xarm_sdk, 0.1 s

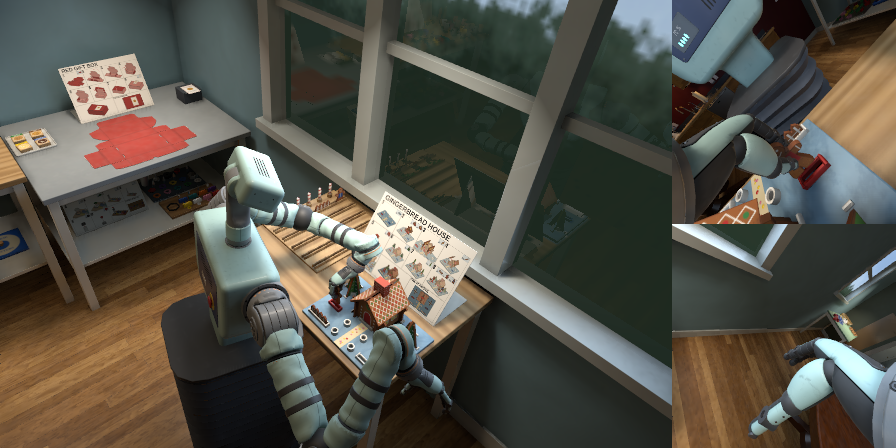R 307 -517 278, 0 0 -100, 70 -71 0, 81, tips 13 -10 103, 18 89 104, 3 90 105. L 338 20 85, -5 3 -100, 98 20 -5, 2, tips 13 -33 105, 18 -48 106, 3 -47 106. Base. Camera -182 -951 1297, 35 68 -64, 91 -42 5
right.set_servo_cartesian([306.8, -516.6, 278.1, 179.9, 0.1, 44.4])
right.set_gripper_position(850)
right.move_thumb(12.6, -10.3, 103.3)
right.move_index(17.8, 89.0, 104.3)
right.move_middle(3.4, 89.6, 105.3)
left.set_servo_cartesian([338.1, 19.6, 84.9, -177.3, -2.3, 101.5])
left.set_gripper_position(24)
left.move_thumb(12.5, -33.0, 104.7)
left.move_index(17.5, -48.4, 106.3)
left.move_middle(2.7, -47.3, 105.7)
base.move(0.0, 0.0, 0.0)

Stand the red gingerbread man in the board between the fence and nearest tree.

right.set_servo_cartesian([306.8, -516.9, 277.9, 179.9, 0.1, 44.4])
left.set_servo_cartesian([338.1, 19.8, 82.3, -177.3, -2.2, 101.6])
left.set_gripper_position(0)
left.move_thumb(12.8, -43.7, 100.8)
left.move_index(17.7, -43.4, 104.9)
left.move_middle(3.4, -41.0, 102.6)
base.move(0.1, 0.1, 0.0)
